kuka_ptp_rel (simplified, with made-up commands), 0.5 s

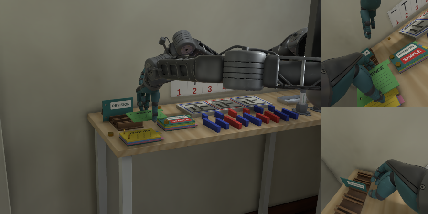R joints 41 46 -28 110 25 -96 103, 621 -332 149, 45 28 -85, 42 -90 -8, 22, tips 15 28 124, 23 66 126, 6 65 126, -10 40 66. L joints 93 4 -103 64 105 -41 -10, 602 -152 86, 2 -4 -100, -40 91 -5, 80, tips 15 2 125, 24 -94 126, 6 -94 125, -10 -43 56. Torso joints 207. Base. Camera 578 1203 541, -1 -95 -30, -100 1 2

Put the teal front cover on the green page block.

R: PTP_REL {A1 -1.20, A2 -0.34, A3 -2.57, A4 -2.37, A5 -4.58, A6 3.37, A7 -0.54}
R: GRIP(22.6)
L: PTP_REL {A1 -2.27, A2 -1.75, A3 -0.55, A4 -2.49, A5 -0.73, A6 -0.92, A7 -0.64}
L: GRIP(65.6)
